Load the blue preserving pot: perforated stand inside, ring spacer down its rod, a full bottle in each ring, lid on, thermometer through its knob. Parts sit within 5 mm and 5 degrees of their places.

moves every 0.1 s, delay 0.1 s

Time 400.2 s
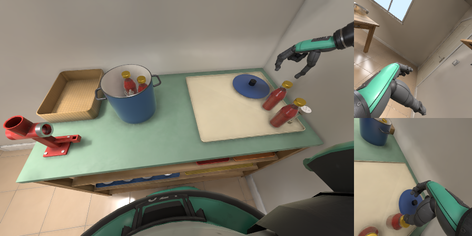C555 R612577360500600500429500570057t515511624i523583626m507584626r490540566l478539560e622532263 L336569262439532573577501564096t515512623i521394624m504394625r487393622l472396602e429588179

R526504499
R515502500
hold
hold
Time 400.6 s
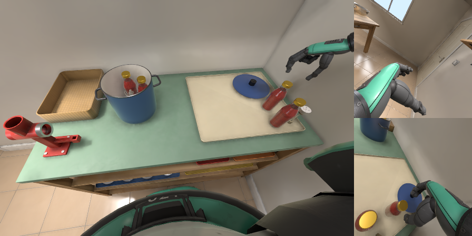C555 R620578360500600500429500570057t515511624i523583626m507584626r490540566l478539560e622533264 L336569262439532573577501564096t515512623i521394624m504394625r487393622l472396602e429588179

hold
hold
R500507500
R499515500
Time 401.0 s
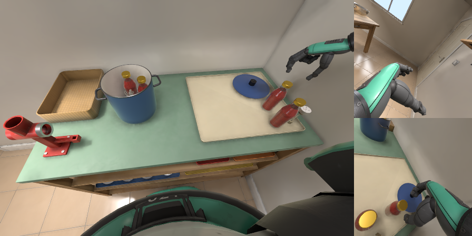C555 R620579360500600500429500570057t515511624i523583626m507584626r490540566l478539560e622533264 L336569262439532573577501564096t515512623i521394624m504394625r487393622l472396602e429588179

R498521499
R497520499
R498513499
hold
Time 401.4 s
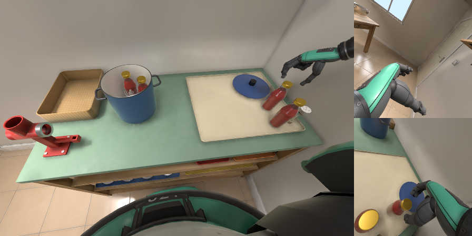C555 R619587360500600500429500570057t515511624i523583626m507584626r490540566l478539560e622534264 L336569262439532573577501564096t515512623i521394624m504394625r487393622l472396602e429588179

hold
hold
R500502500t500506500i500496500m500495500
R500505501
R500510500t500506500i500496500m500494500
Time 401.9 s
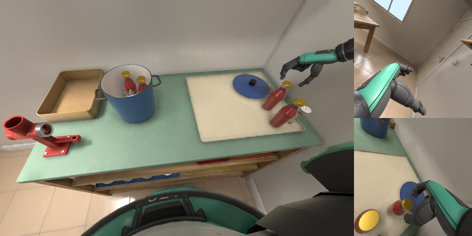C555 R619587360500600500429500570050t515515624i523580626m507580626r490540566l478539560e622534264 L336569262439532573577501564096t515512623i521394624m504394625r487393622l472396602e429588179

R500513500t500504500i500495500m500494500
R500512500t500504500i500494500m500494500
R500507500i500494500m500494500
R500503500t500504500i500494500m500494500
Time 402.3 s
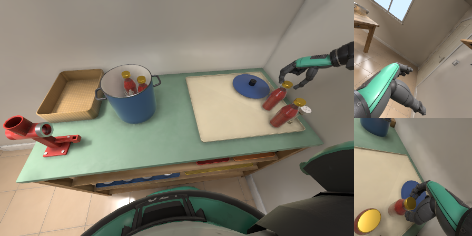C555 R619592360500600500429500570039t515519624i523573626m507573626r490540566l478539560e621536264 L336569262439532573577501564096t515512623i521394624m504394625r487393622l472396602e429588179

Rt500504500i500494500m500494500
Rt500504500i500499499m500497499
Rt500501500m500500499
Rt501509498i500494498m499495498r500500499l501500499
Rt502519496i499487498m499489497r500500497l501500497
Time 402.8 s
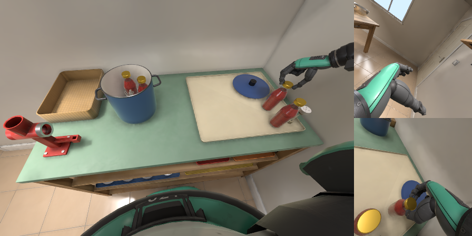C555 R619592360500600500429500570034t515522624i524571625m507570625r490540566l478539560e621536264 L336569262439532573577501564096t515512623i521394624m504394625r487393622l472396602e429588179

Rt502522494i499486497m499487496
Rt502522494i498487497r500500497
Rt502523493i498487497m500488496r500500497l500500498
Rt502524493i498486497l501500498
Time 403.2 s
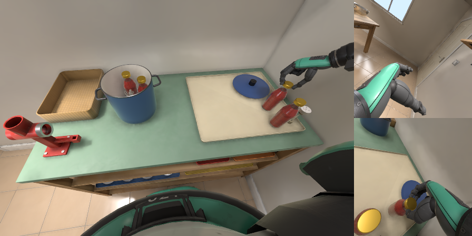C555 R619592360500600500429500570029t515524624i524568625m506567625r490540562l479540556e621536264 L336569262439532573577501564096t515512623i521394624m504394625r487393622l472396602e429588179

R500499500t502525493r500500497l501501498
R500497500500501500500t502525492i498486496m500487495r500500497l500501498
R499493500t502526492i498486496l500500498
R497487499r499501498l500500498
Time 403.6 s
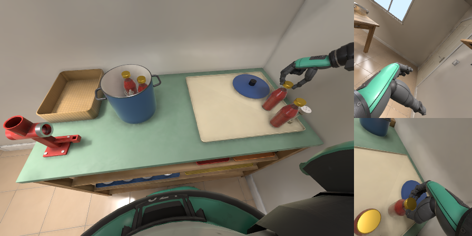C555 R619592360500600500430500571029t515523624i524568626m506567625r491540559l479540553e621535264 L336569262439532573577501564096t515512623i521394624m504394625r487393622l472396602e429588178

R493477499r499501498l500501498
R486470499
R479462499501501500500
R470461499500502500500t502527491r500502499l500501499
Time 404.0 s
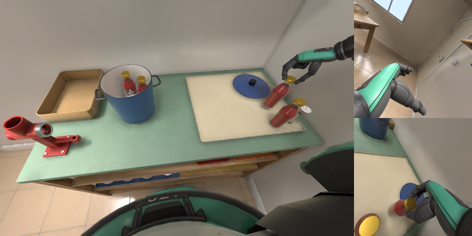C555 R614582360500600500430500571029t515523624i524568626m506567625r490541557l478541552e622532262 L336569262439532573577501564096t515512623i521394624m504394625r487393622l472396602e429588178

R463461498500502500500
R456465498500502501500
R451469498500502501500
R447473498500502501500
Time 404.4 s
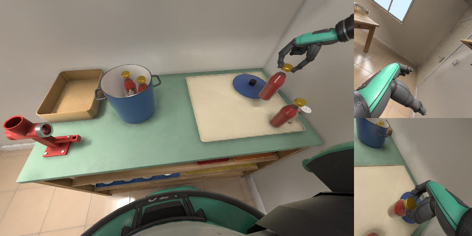C555 R597568359500600500432500574029t515524624i524568626m506567625r490543556l478542551e623528260 L336569262439532573577501564096t515512623i521394624m504394625r487393622l472396602e429588179

R445477497500502500500
R444479497500502500500e497507512
R443481497500502501500
R442481498500502501500
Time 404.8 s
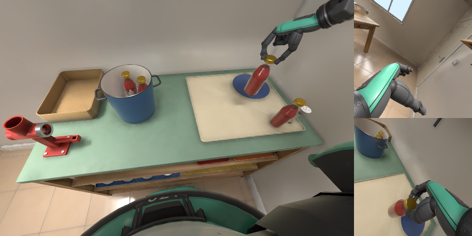C555 R575560358500600500434500575029t515524624i524568626m506567625r490543556l478542551e621532265 L336569262439532573577501564096t515512623i521394624m504394625r487393622l472396602e429588179

R442484497500502501500
R442484498500502500500
R443485497500502500500
R442485497500502500500
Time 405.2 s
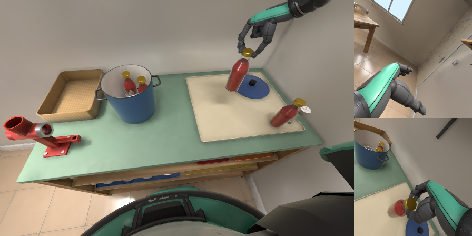C555 R552555357500600500437500577029t515524624i524568626m506567625r490543556l478542551e615539277 L336569262439532573577501564096t515512623i521394624m504394625r487393622l472396602e429588179

R442485497500502501500
R442486497501502500500
R442486497501502500500
R442486497500502500500i497485495e463499535
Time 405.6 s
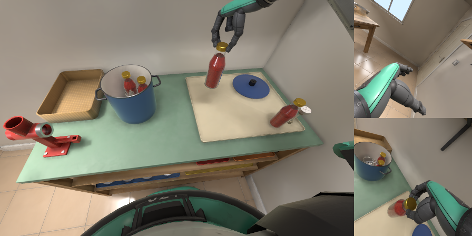C555 R529549355500600500439500579029t515524624i524568626m506567625r490543556l478542551e603542291 L336569262439532573577501564096t515512623i521394624m504394625r487393622l472396602e429588179

R442486497500502501500e462495532
R442487497500502500500
R442487497501502500500
R442487497
